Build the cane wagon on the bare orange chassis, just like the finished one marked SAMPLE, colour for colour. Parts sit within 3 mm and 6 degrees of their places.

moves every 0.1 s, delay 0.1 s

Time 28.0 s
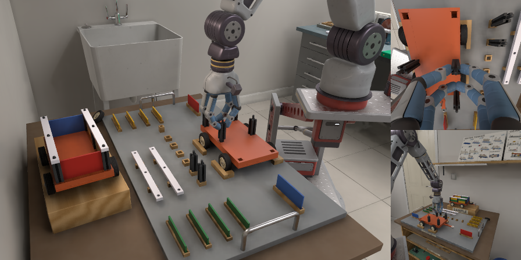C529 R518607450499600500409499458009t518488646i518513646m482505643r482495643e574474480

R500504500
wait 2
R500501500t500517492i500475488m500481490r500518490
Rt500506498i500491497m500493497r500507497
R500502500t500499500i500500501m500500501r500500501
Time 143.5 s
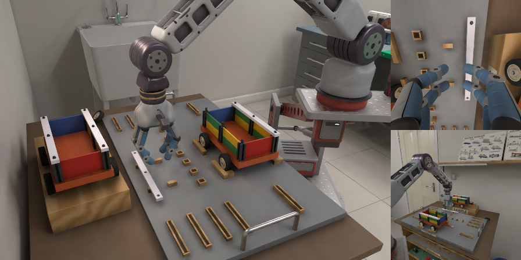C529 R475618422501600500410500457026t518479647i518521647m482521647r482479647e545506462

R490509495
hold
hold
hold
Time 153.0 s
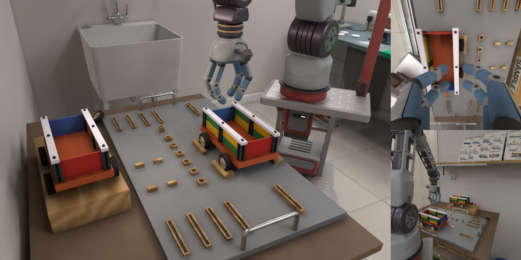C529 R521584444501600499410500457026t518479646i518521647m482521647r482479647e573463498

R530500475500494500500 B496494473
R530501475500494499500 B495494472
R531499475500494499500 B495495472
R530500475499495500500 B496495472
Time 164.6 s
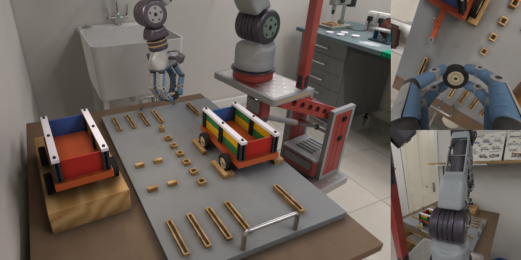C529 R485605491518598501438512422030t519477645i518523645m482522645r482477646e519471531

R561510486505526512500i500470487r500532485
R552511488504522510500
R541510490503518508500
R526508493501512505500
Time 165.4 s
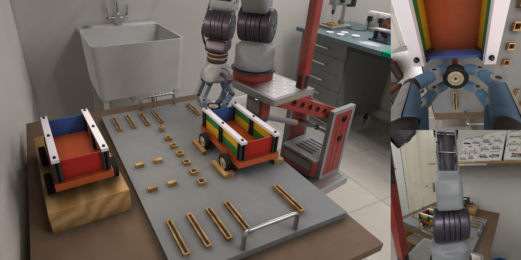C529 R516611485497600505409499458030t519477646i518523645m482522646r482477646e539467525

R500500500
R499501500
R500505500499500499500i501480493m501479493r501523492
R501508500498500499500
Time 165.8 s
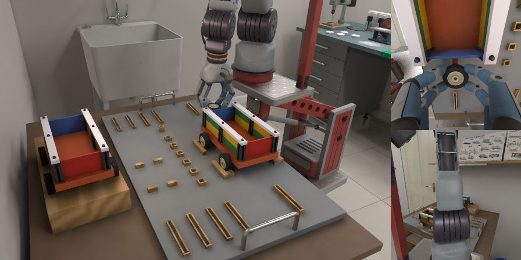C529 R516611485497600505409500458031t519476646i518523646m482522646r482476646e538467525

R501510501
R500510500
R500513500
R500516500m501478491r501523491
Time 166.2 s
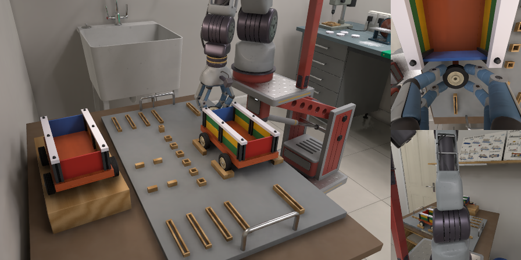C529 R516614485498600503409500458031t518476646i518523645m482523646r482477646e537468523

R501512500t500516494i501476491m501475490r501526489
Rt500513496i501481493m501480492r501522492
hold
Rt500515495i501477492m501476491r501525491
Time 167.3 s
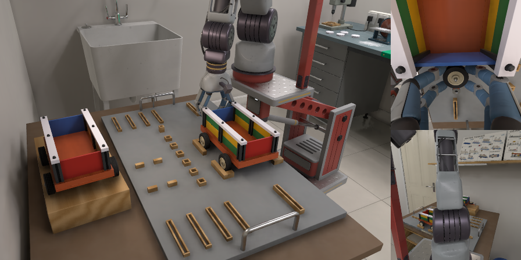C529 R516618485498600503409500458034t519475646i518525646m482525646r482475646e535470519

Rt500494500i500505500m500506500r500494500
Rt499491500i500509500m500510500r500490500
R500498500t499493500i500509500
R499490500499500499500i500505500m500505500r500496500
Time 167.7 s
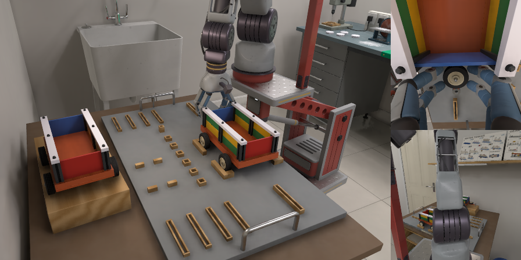C529 R516619485498600503409500458047t519468646i518531646m482531646r482468646e535470519

R495481504497500499500t500503500i500497500m500496500r500504500
R482475513493500497500t500507500i500492500m500491500r500508500
R471475521488500494500t500510500i500489500m500489500r500511500
R465480526485500493500t500511500i500489500m500489500r500511500
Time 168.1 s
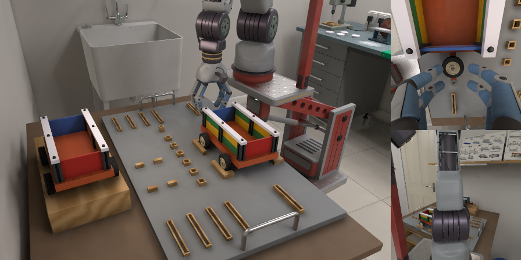C529 R512611488501600497409500458042t518471646i518529646m482529646r482471646e536467527

R465486527484500493500t500503499i500495499m500495499r500505499
R464490528484499493500t500499500i500501500m500500501r500499500
R462492531483499493500t500501501i500500501m500499501r500501501
R460494535482500493500t500503501i500497501m500497501r500503501
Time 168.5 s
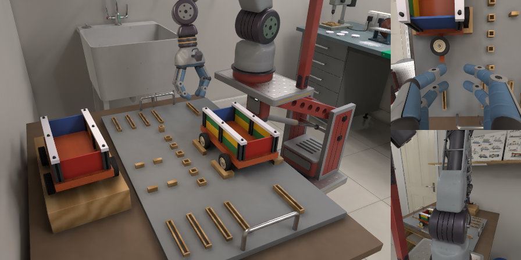C529 R497605498512596475409500458031t518476646i518523646m482522646r482477646e530464542

R458497539481500492500i500497501
R456500542479499492500t500505498i500493498m500491497r500508498
R456504545478499491500t500501500i500499500m500499500r500501500
R456508547478500491500t500501500i500499500m500501500
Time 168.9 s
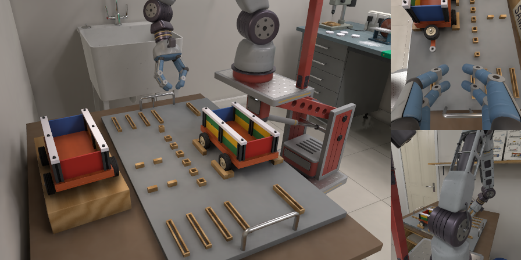C529 R481604513523584450409500458022t518481646i518519646m482517646r482482646e514468553

R458515547479500490500r500498501
R460521547479500491500
R466531542481500492500
R473539536484500493500
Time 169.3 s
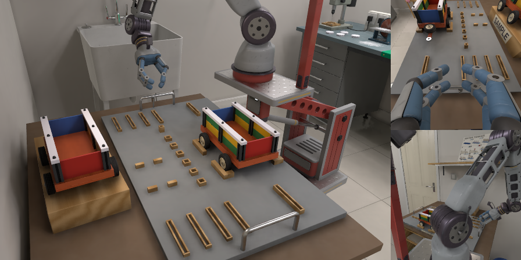C529 R464609530533562428409500458022t518481646i518519646m482519647r482481647e489483569

R483540523490500495500
R491533512495500498500
R498519504
R499509501
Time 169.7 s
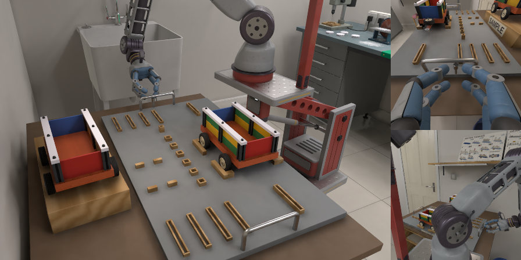C529 R457623538537550421409500458022t518481646i518519646m482519647r482481647e472504581

hold
hold
hold
R502503496
R503506492501500499500
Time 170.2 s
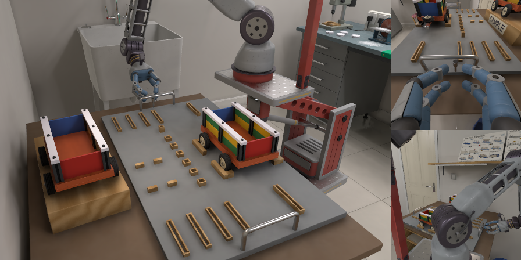C529 R457624539536550421409499458022t518481646i518519646m482519647r482481647e471506582

R505508489
R505507488
R505506489
R503505492
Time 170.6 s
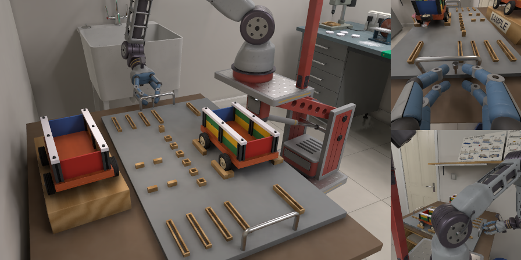C529 R459627535537550422409501458022t518481646i518519646m482519647r482481647e469507579

R502504495
R502502497
R501501498
hold
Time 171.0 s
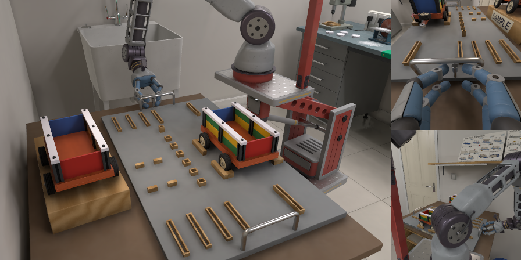C529 R460629532537550422409501458022t518481646i518519646m482519647r482481647e468508578

Rt500501500i500499500m500498500r500502500
Rt500505500i500495500m500495500r500505500
Rr500505500
Rt500505500i500495500m500495500r500506500
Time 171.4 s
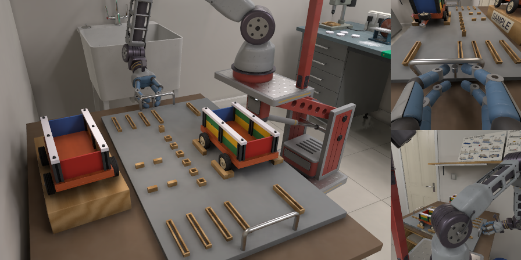C529 R460629532537550422409501458018t518483646i518517646m482517647r482483647e468508578

Rt500505500i500495500m500495500r500506500
Rt500504500i500495500m500495500
Rt500507497i500490496m500490496r500511495
Rt500515492i500477488m500478488r500522488
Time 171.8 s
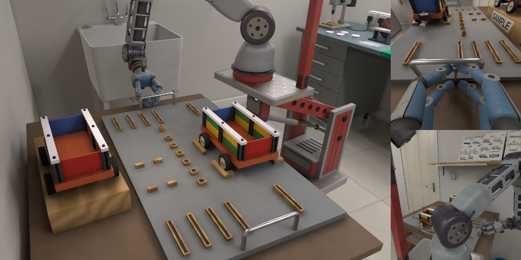C529 R460629532537550422409501458009t518488647i518513647m482511647r482489647e468508578

Rt500522488i500469481m500472482r500529482
Rt500520489i500471483m500476485r500524485
Rt500522488i500469481m500474484r500526484
Rt500523487i500468481m500473483r500526483
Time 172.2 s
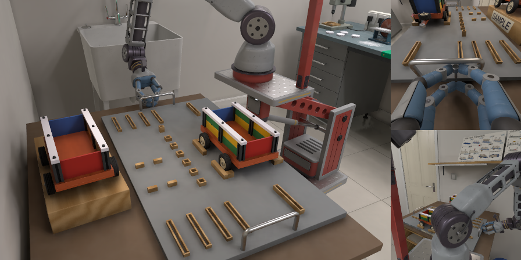C529 R460629532537550422409501458005t518489646i518511645m482506643r482496643e468508578

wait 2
R499500502
R498499505
R497498508
R496496509
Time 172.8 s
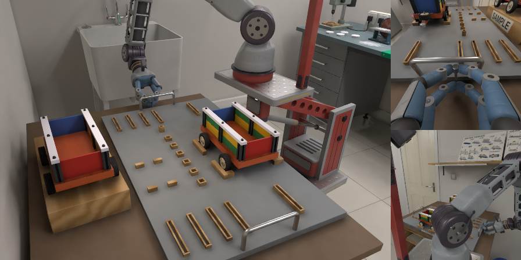C529 R460628533537550422409501458005t518490645i518511645m482505643r482496643e468508578

R495492510
R495488510
R498481506
R502473500
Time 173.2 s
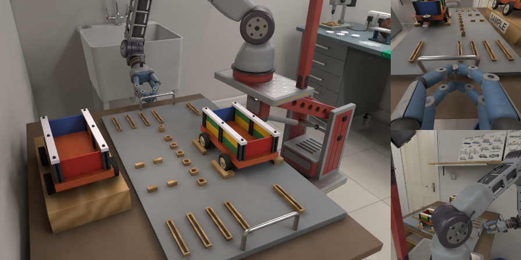C529 R458625537537551422409500458005t518490645i518511645m482505643r482496643e470506580

R511461492499498500500
R520454484499495500500
R533459473499493499500
R542472464500491499500
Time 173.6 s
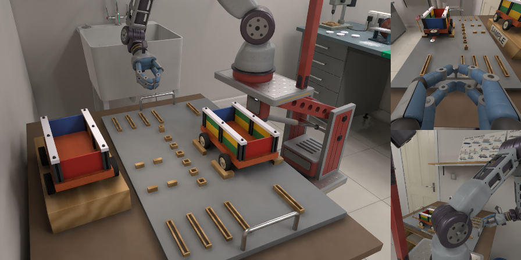C529 R464609533540550423411500454005t518490645i518511645m482505643r482496643e478495577

R549488459499490499500
R551498458499489500500
R551508458499489499500
R550513458499489500500
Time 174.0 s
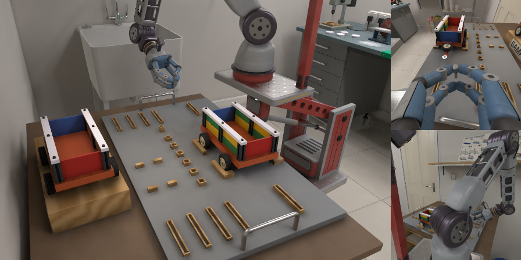C529 R484605518550550429418500442005t518490645i518511645m482505643r482496643e486486565

R548519459499490499500
R546520462499491500500
R536520470499493500500
R525516480500495500500
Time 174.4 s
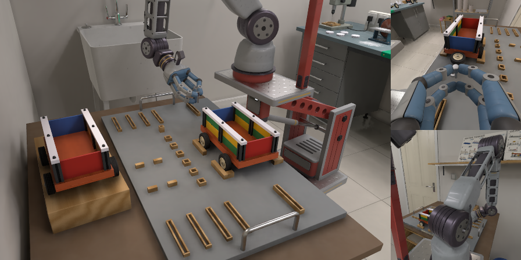C529 R503612502560549436427500432005t518490645i518511645m482505643r482496643e485488549

R512510490500497500500
hold
hold
hold
R500500500
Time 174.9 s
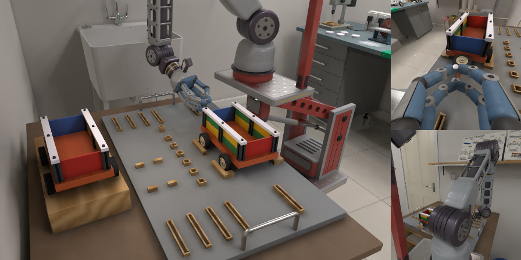C529 R508615499562548438429500429005t518490645i518511645m482505643r482496643e483492542

R500502500
R500505501
R500508501
R500507501
R500507500
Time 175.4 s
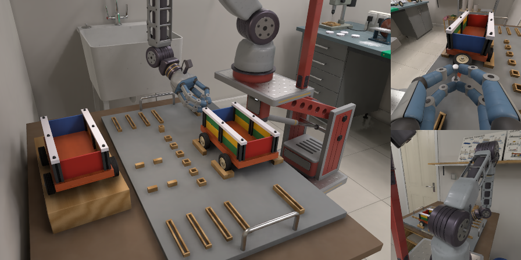C529 R508617499562548438429500429005t518490645i518511645m482505643r482496643e482493542

R500507500
R500510500
R500513500
R499513500
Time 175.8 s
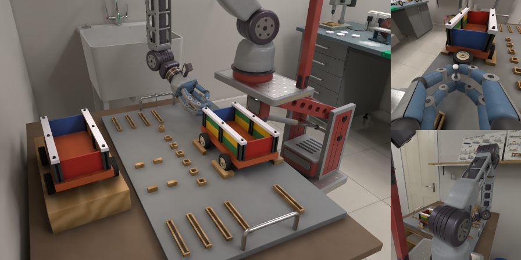C529 R508620499562548438429500429005t518490645i518511645m482505643r482496643e479496541

R500511500
R500506500
hold
hold
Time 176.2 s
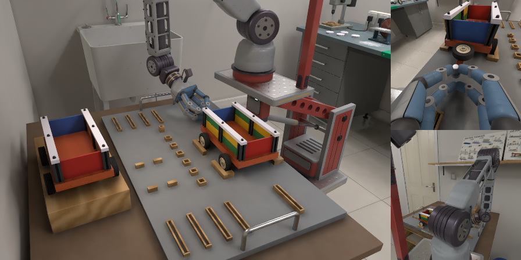C529 R508625499562548438429500429005t518490645i518511645m482505643r482496643e476500540

hold
R500501500t500512495i500483492m500486493r500514493
Rt500499500i500499500m500499500r500501500
R500501500i500501500m500501500r500499500
hold
Rt500500499m500500499r500500499
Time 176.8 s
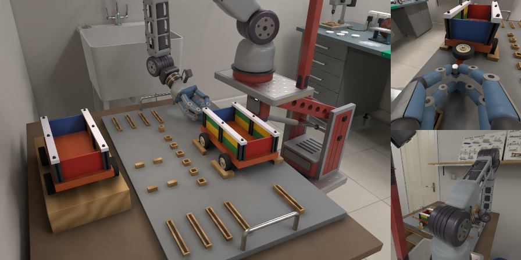C529 R508625499562548438429500429009t518487646i518512646m482507644r482494644e476500540

Ri500500499m500500499r500500499
Rt500495500i500504500m500504500r500495500
Rt500492500i500508500m500509501r500490501
Rt500493501m500510503r500489503
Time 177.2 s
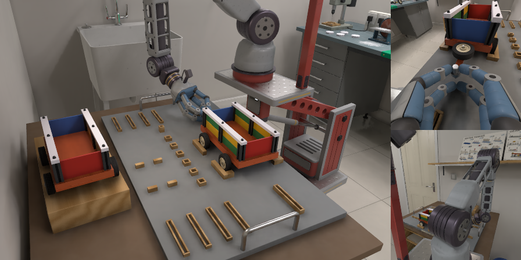C529 R508625499562548438429500429012t518486645i518513645m482508644r482493643e476500540

Rt500497501i500504501
R499498501m500505502r500495502
R496495504r500497501
R492487509m500502500
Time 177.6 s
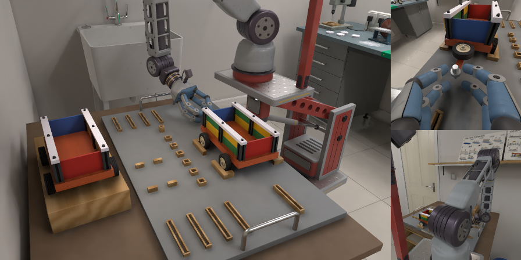C529 R508625499562548438429500429025t518480647i518520646m482518646r482482646e476500540

R487477513
R485466516
R484457516
R486453515
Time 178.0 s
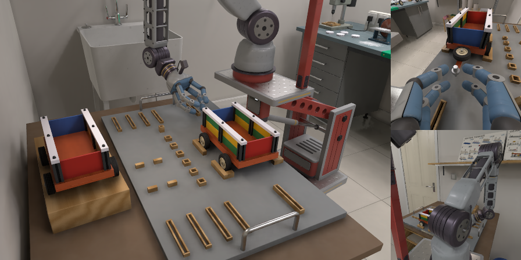C529 R504616504562549438429500429024t518480647i518520647m482520646r482481647e481493547

R489455512
R492464509
R495474505
R497485503
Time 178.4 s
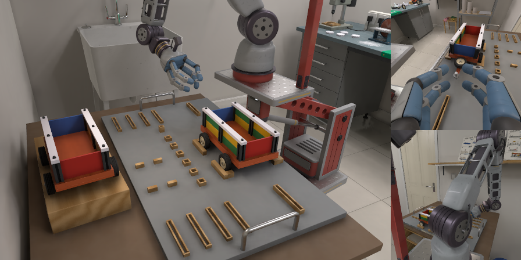C529 R499599509561549438429500429024t518480647i518520647m482520646r482481647e493480554

R499493501
hold
hold
hold
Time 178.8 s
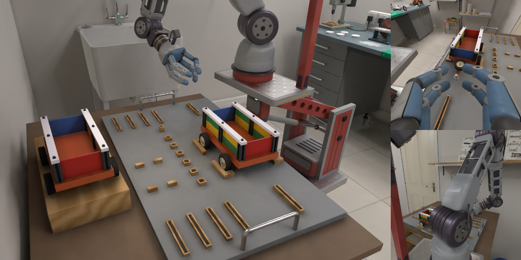C529 R498595509562548438429500429024t518480647i518520647m482520646r482481647e496478555

hold
hold
hold
hold
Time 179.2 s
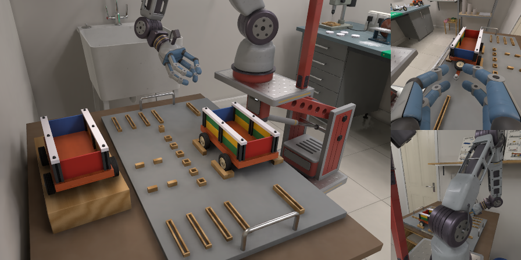C529 R498595509562548438429500429024t518480647i518520647m482520646r482481647e496478555

hold
hold
hold
hold
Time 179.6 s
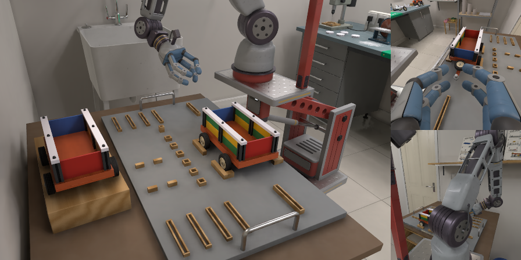C529 R498595509562548438429500429024t518480647i518520647m482520646r482481647e496478555

done
